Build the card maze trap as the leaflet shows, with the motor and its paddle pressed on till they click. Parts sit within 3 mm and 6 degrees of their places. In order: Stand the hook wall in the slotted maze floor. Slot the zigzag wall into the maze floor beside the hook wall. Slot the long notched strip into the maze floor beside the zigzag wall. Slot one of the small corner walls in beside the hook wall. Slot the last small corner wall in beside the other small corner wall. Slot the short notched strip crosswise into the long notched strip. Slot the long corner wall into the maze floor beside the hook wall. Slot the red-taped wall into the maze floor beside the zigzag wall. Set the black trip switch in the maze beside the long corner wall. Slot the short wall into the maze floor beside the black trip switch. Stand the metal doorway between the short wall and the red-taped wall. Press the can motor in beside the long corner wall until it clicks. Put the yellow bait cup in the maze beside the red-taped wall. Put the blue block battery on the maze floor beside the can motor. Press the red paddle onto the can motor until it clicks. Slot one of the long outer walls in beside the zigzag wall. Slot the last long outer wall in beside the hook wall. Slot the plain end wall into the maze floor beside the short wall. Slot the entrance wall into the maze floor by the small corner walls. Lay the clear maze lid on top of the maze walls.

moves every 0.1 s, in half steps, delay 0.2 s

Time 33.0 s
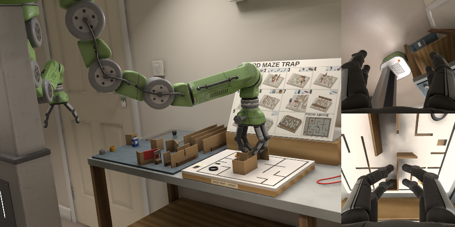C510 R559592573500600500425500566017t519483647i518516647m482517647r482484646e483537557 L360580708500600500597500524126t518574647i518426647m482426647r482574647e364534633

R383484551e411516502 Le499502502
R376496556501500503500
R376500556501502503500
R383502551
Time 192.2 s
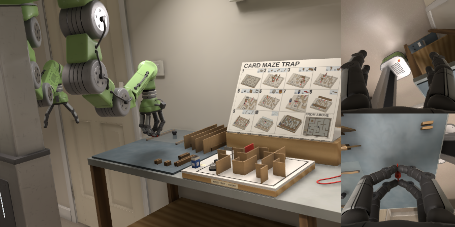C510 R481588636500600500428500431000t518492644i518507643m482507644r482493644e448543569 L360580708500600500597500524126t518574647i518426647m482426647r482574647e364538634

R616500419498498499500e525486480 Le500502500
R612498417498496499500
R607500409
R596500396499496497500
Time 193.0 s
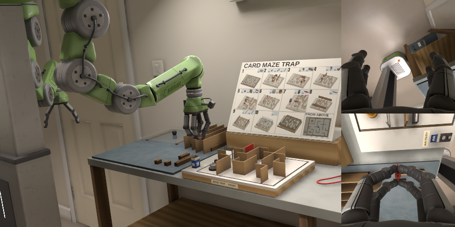C510 R519588599499600501431500428000t518492644i518507643m482507644r482493644e456540558 L360580708500600500597500524126t518574647i518426647m482426647r482574647e364538634

R515500384499498497500
R509504397
R509508408498498499500r500509495
R507518423
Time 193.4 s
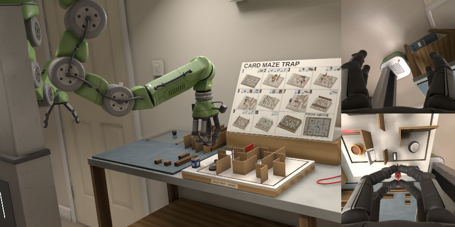C510 R524588573500600501432501427000t518492644i518507643m482507644r482493644e451540551 L360580708500600500597500524126t518574647i518426647m482426647r482574647e364538634

R505528438
R502534464r500509496
R499534486
R499520497
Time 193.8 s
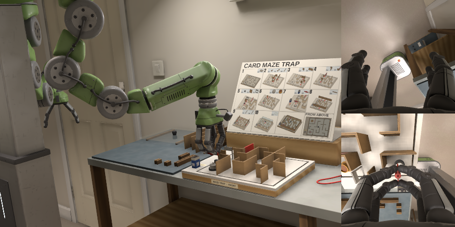C510 R525593563500600501432500426000t518492644i518507643m482507644r482493643e450541549 L360580708500600500597500524126t518574647i518426647m482426647r482574647e364538634

R498506499m500491496
hold
hold
hold
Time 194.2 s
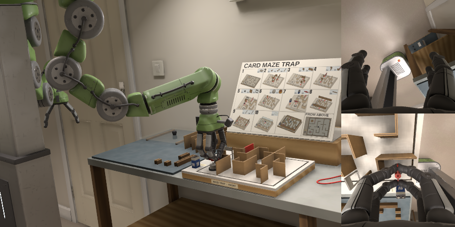C510 R525596563500600500432500426000t518492644i518507643m482507644r482493644e449542549 L360580708500600500597500524126t518574647i518426647m482426647r482574647e364538634

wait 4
R498500499499500502500
R498502499496500507500
R498504499496500507500
R498506499
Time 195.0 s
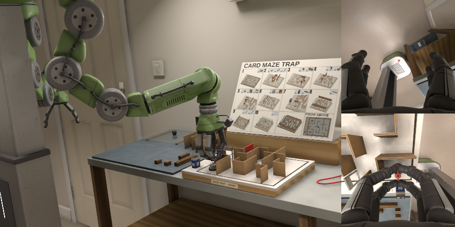C510 R524596563499600500432499426000t518492644i518507643m482507644r482493644e450542549 L360580708500600500597500524126t518574647i518426647m482426647r482574647e364538634

R498506499
R498506499
R498504499
R498506499
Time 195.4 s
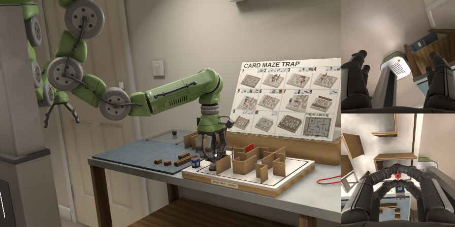C510 R524598563497600498432496426000t518492644i518507643m482507644r482493643e451542550 L360580708500600500597500524126t518574647i518426647m482426647r482574647e364538634

R498508499
R498508499
R498506499
R498504499
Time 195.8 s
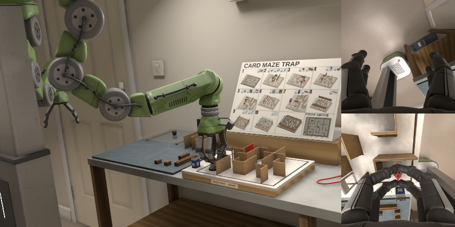C510 R525599563497600498432496426000t518492644i518507643m482507644r482493643e451543550 L360580708500600500597500524126t518574647i518426647m482426647r482574647e364538634

hold
hold
hold
R498510499
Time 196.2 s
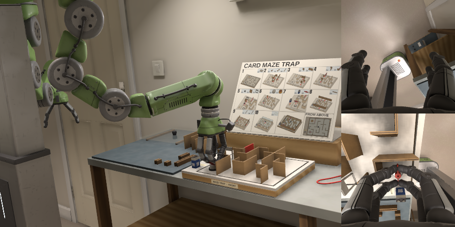C510 R525599563497600498432496426000t518492644i518507643m482507644r482493643e451543550 L360580708500600500597500524126t518574647i518426647m482426647r482574647e364538634

R497516498501500503500
R497518498m500490495
R497522498
R497524498t500504499
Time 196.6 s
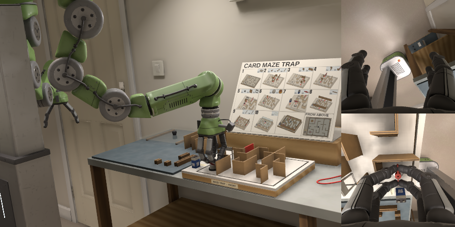C510 R525600563496600498432496426000t518493644i518507643m482507643r482493643e452543550 L360580708500600500597500524126t518574647i518426647m482426647r482574647e364538634

R498524496t500505498m500491497r500508497
hold
R497518498
R497510498
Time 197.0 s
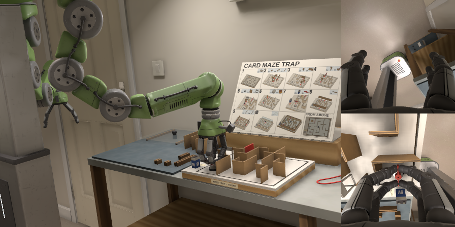C510 R525601563496600499432497426000t518493644i518507643m482507643r482493643e452543550 L360580708500600500597500524126t518574647i518426647m482426647r482574647e364538634

R497502498
R497496498
R497490498
R497490498
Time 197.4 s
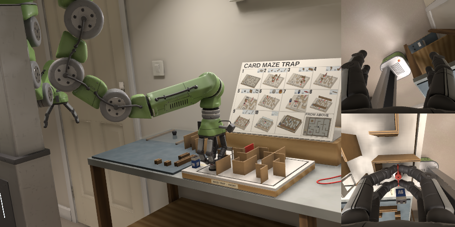C510 R525600563496600498432496426000t518493644i518508644m482507644r482493643e452543550 L360580708500600500597500524126t518574647i518426647m482426647r482574647e364538634

hold
hold
R497498498
hold
hold
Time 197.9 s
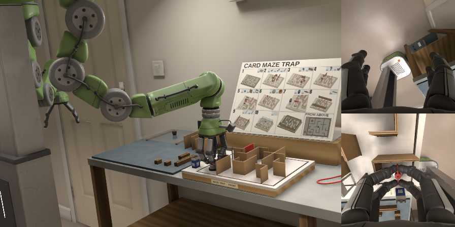C510 R525600563495600498432496426000t518492644i518507644m482507644r482492644e452543550 L360580708500600500597500524126t518574647i518426647m482426647r482574647e364538634

hold
Ri500494497m500493496
Rt500502499i500498499m500497499r500504499
Rt500499500i500501500m500501500r500499500
hold
hold
R498498499
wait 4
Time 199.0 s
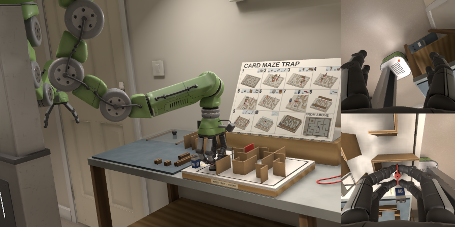C510 R524600563495600498432496426002t518490645i518508644m482508644r482490644e452543550 L360580708500600500597500524126t518574647i518426647m482426647r482574647e364538634

Rr500502499
hold
R498498499t500502499
R498482499
R499464497
R499458497
R499462497t500497501i500503501m500503501r500498501
R500476500t500496502i500504502m500504502r500496502
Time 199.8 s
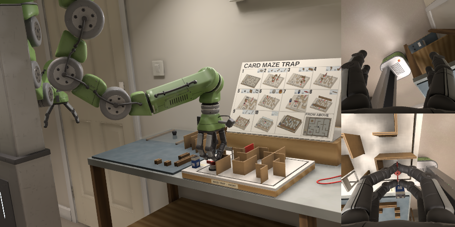C510 R524594563496600498432496426000t518492644i518508644m482508644r482492643e452541550 L360580708500600500597500524126t518574647i518426647m482426647r482574647e364538634

Rt500495502i500505502m500505502r500495503
hold
Rt500498501i500502501
R498498499t500497501i500503501m500503501r500497501
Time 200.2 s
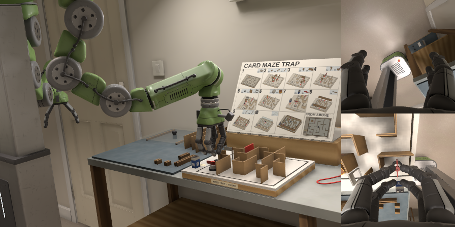C510 R525591563496600498432496426010t518487646i518513646m482513646r482487646e452539550 L360580708500600500597500524126t518574647i518426647m482426647r482574647e364538634

R501488514501508498500t500497501i500504501m500504501r500496501
R504476537501518498500m500503500r500497500
R508476567500532500500i500502500m500502500
R511486589500546500500t500499500
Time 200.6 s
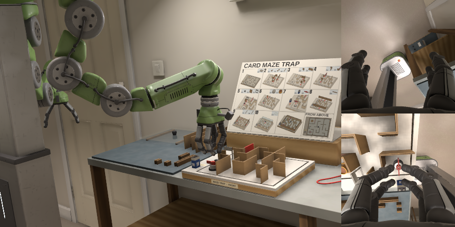C510 R525588568496600499426496433016t518484647i518516647m482516647r482484647e453539550 L360580708500600500597500524126t518574647i518426647m482426647r482574647e364538634

R514494612500562500500
R515498626499578497500
R517498634499588497500
R516498636502594497500
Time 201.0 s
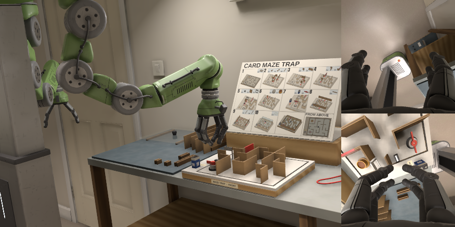C510 R528587589496600499405496468017t518483647i518517646m482516647r482484646e462540558 L360580708500600500597500524126t518574647i518426647m482426647r482574647e364538634

R516498636502594497500
R515498635501592498500
R516502629501580498500
R514508621501568498500
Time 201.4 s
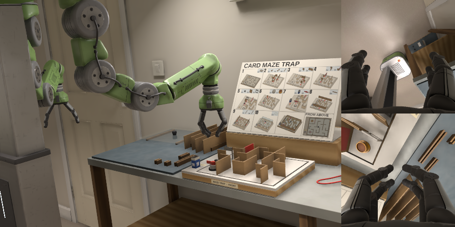C510 R532588622497600500409498541017t518483647i518517646m482516647r482484646e473540573 L360580708500600500597500524126t518574647i518426647m482426647r482574647e364538633

R510520591502550497500
R507528557502532497500
R502524524503516499500
R501508505
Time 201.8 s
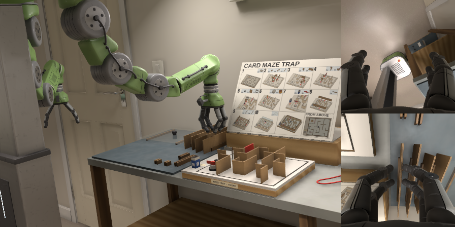C510 R534592638498600499425499566017t518483647i518517646m482516647r482484646e479536586 L360580708500600500597500523126t518574647i518426647m482426647r482574647e364538633

hold
hold
hold
hold
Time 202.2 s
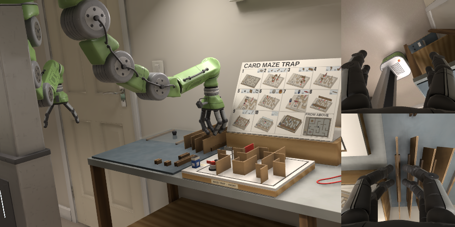C510 R534593639498600501427498568017t518483647i518517646m482516647r482484646e479536586 L360580708500600500597500524126t518574647i518426647m482426647r482574647e364538633

R498514499499500497500t500505500i500496500m500496500r500504500
R499526497t500506500i500495500m500495500r500505500
R498526496t500506500m500495500
R499518497t500506500i500495500m500495500r500505500
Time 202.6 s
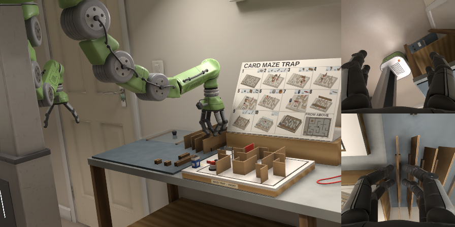C510 R534596640499600500427499568009t518488647i518513647m482513647r482487647e479536586 L360580708500600500597500524126t518574647i518426647m482426647r482574647e364538633

R499512497501498498500t500506500i500495500m500495500r500505500
Rt500506500i500495500m500495500r500505500
Rt500501500i500498500m500499500r500505500
Rt500507496i500491496m500491496r500508496
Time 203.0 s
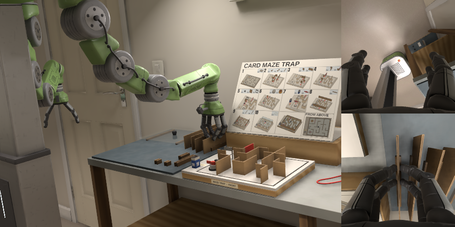C510 R534598640500600501426500567001t518493648i518510647m482510647r482492647e478537586 L360580708500600500597500524126t518574647i518426647m482426647r482574647e364538633

Rt500519489i500474485m500474485r500524486
Rt500529481i500461472m500461472r500537473
R498498499t500530479i500459469m500458468r500539470
Rm500459469
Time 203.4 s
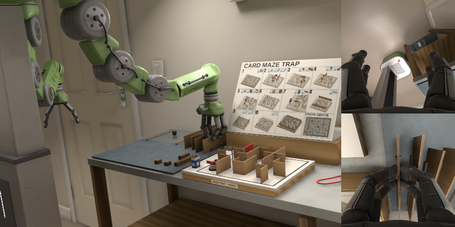C510 R534599639500600500426500567000t518494646i518508646m482508646r482494646e478537586 L360580708500600500597500524126t518574647i518426647m482426647r482574647e364538633

hold
Rt500529480r500537471
R499496497
hold
hold
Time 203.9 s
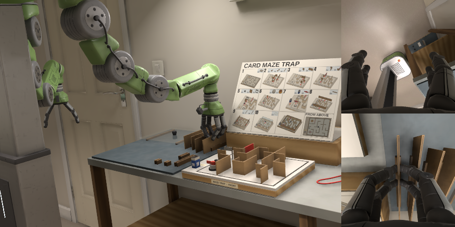C510 R534599640500600500426500567000t518495646i518508646m482508646r482495645e478537586 L360580708500600500597500524126t518574647i518426647m482426647r482574647e364538633

hold
R498480499
R498460499
R499430497
R492412493
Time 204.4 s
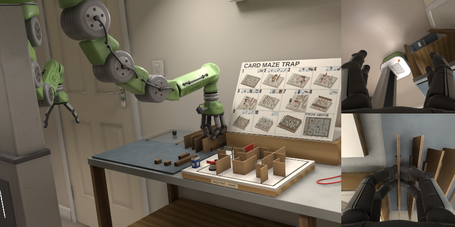C510 R534595640500600501426500567000t518495646i518508646m482508646r482495645e478537586 L360580708500600500597500524126t518574647i518426647m482426647r482574647e364538633

R463418472
R428440445
R402468425
R390488419499504502500
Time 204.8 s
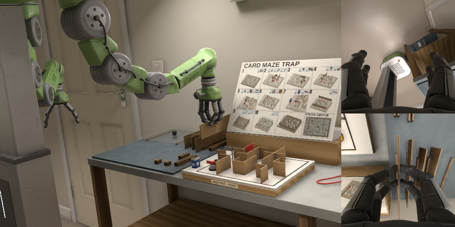C510 R529580636501600501426500567000t518495646i518508646m482508646r482495645e473537581 L360580708500600500597500524126t518574647i518426647m482426647r482574647e364538633

R386500414498514503500
R388502413498528503500
R403502412496540502500
R428502413495546504500
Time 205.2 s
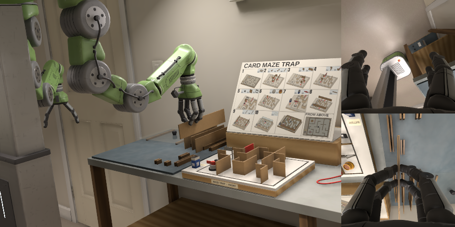C510 R504577617501600502433499575000t518495646i518508646m482508646r482495645e454543564 L360580708500600500597500524126t518574647i518426647m482426647r482574647e364538633

R475502428497542505500
R519504446498536503500
R544504468499532502500
R550502480499528502500
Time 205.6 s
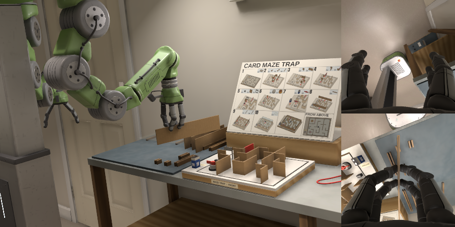C510 R497577602500600501458499591000t518495646i518508646m482508646r482495645e445543553 L360580708500600500597500524126t518574647i518426647m482426647r482574647e364538634

R554500490497528501500
R561498491498532499500
R577498491501544498500
R598498489501556498500
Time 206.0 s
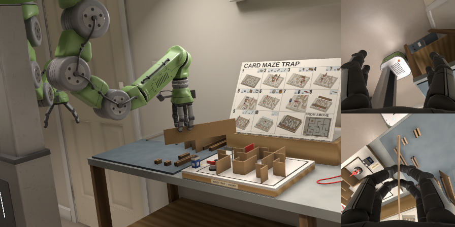C510 R509578600499600500479500598000t518495646i518508646m482508646r482495645e451543557 L360580708500600500597500523126t518574647i518426647m482426647r482574647e364538634

R619498490501564498500t500528481i500459469m500459469r500537472
R633498489501570498500
R638498489499570497500
R638498489499566497500
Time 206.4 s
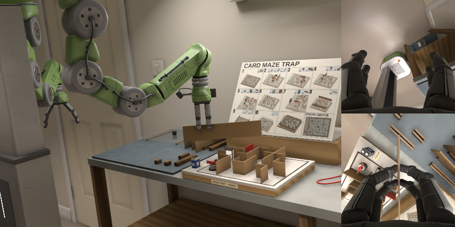C510 R533578598499600501524499597000t518495646i518508646m482508646r482495645e470543564 L360580708500600500597500524126t518574647i518426647m482426647r482574647e364538634

R634504487500558496500
R624514488502548497500
R583540492502532497500
R537562496503516495500
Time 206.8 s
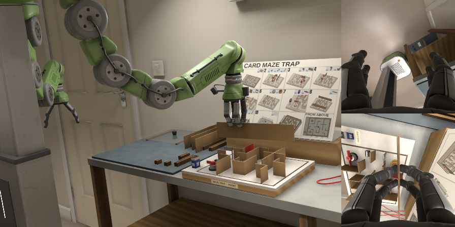C510 R558579596499600500559501581000t518495646i518508646m482508646r482495645e492536568 L360580708500600500597500524126t518574647i518426647m482426647r482574647e364538633

R508560498501506494500
R497542501
R495522501
R496508500501500498500
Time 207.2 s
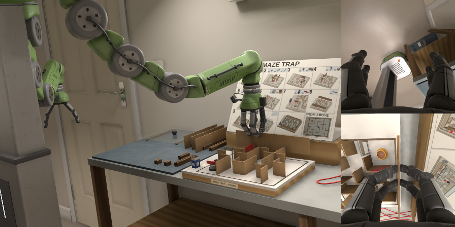C510 R566591595500600500568500574000t518495646i518508646m482508646r482495645e494536568 L360580708500600500597500524126t518574647i518426647m482426647r482574647e364538633

hold
hold
hold
hold
R495500497501498498500
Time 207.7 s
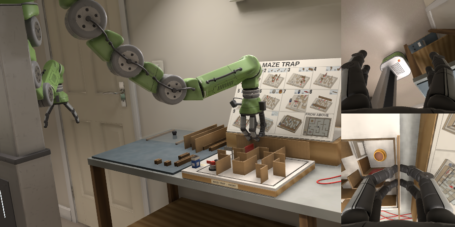C510 R566592595501600501568499574000t518495646i518508646m482508646r482495645e494537568 L360580708500600500597500524126t518574647i518426647m482426647r482574647e364538633

R492502493
R492504491503498499500
R493504492504498498500
R494504494
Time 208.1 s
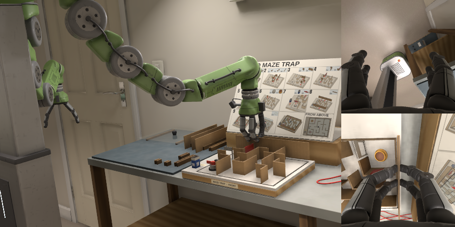C510 R565593594502600502567497574000t518495646i518508646m482508646r482495645e492539567 L360580708500600500597500524126t518574647i518426647m482426647r482574647e364538633

R496506495
R498504496
R498504499
R498504499
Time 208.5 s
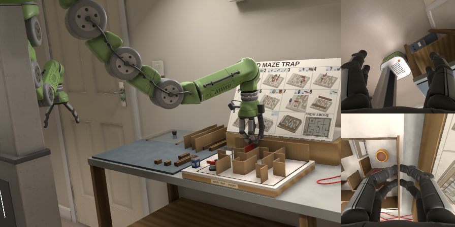C510 R565594594502600503566496575000t518495646i518508646m482508646r482495645e491540566 L360580708500600500597500524126t518574647i518426647m482426647r482574647e364538633

R500504500
R498506499t500528482i500459468r500537473
R498506499
R498506499
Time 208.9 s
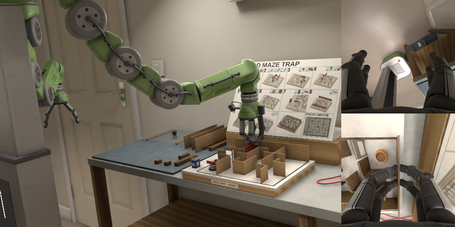C510 R565596594502600503566496575000t518495646i518508646m482508646r482495645e491540566 L360580708500600500597500524126t518574647i518426647m482426647r482574647e364538633

R498504499
hold
hold
R498498499
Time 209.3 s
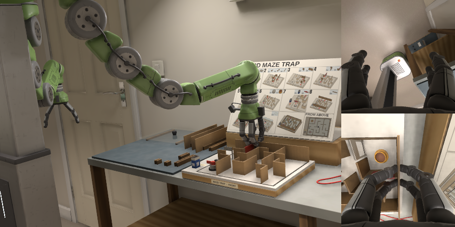C510 R565596594503600503566496575000t518495646i518508646m482508646r482495645e491540566 L360580708500600500597500524126t518574647i518426647m482426647r482574647e364538633

hold
hold
hold
Rt500518491i500472484m500472484r500524486
Rt500503499i500495498m500495498r500505498
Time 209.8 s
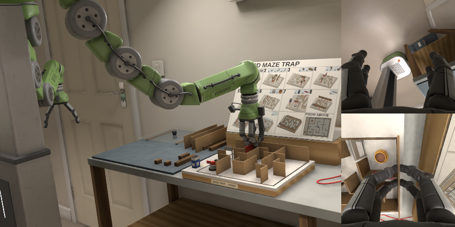C510 R565596594502600503566496575000t518495646i518508646m482508646r482495645e491540566 L360580708500600500597500524126t518574647i518426647m482426647r482574647e364538633

Rt500499500i500501500m500501500r500499500
Rt500499500i500501500m500501500r500499500
Rt500499499i500501499m500501499r500499499
Rt500498499i500501499m500502499r500498499
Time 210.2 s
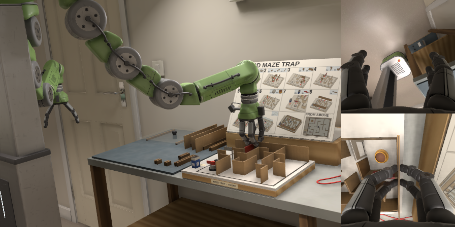C510 R565596594502600503566496575002t518493647i518510646m482510647r482492646e491540566 L360580708500600500597500524126t518574647i518426647m482426647r482574647e364538633

Rt500492500i500507500m500507500r500493500
Rt500490500i500508500m500508500r500491501
Rt500493501i500506501m500505501r500493502
Ri500501501r500497501
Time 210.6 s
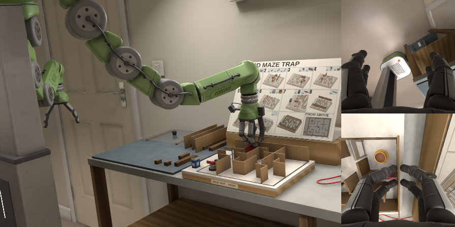C510 R565596594502600503566496575013t518486646i518515646m482515646r482487646e491540566 L360580708500600500597500524126t518574647i518426647m482426647r482574647e364538633

hold
Ri500499500
R498490499
R498468499
R490452510500490500500
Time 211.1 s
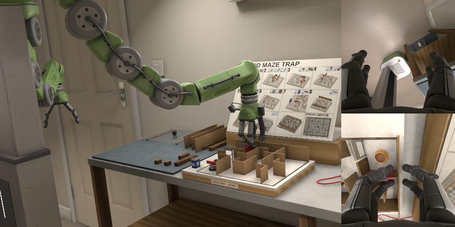C510 R565596594502600503566496575018t518483647i518517647m482517647r482484647e491540566 L360580708500600500597500524126t518574647i518426647m482426647r482574647e364538633

R462450538500468500500
R434464566499446502500
R419480585497426501500
R413492591497410501500
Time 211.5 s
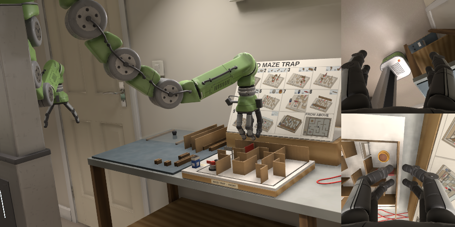C510 R558587601502600503549496587018t518483647i518517647m482517647r482484647e487541569 L360580708500600500597500524126t518574647i518426647m482426647r482574647e364538633

R414498589499404502500
R416500586498404503500
R416500586497404501500
R415504587499408502500
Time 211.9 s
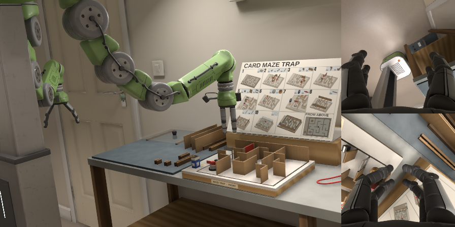C510 R542586618501600502493498600018t518483647i518517647m482517647r482484647e479543576 L360580708500600500597500524126t518574647i518426647m482426647r482574647e364538633

R420510583500420500500
R432520570500438500500
R456532544500462500500
R479532520502480501500
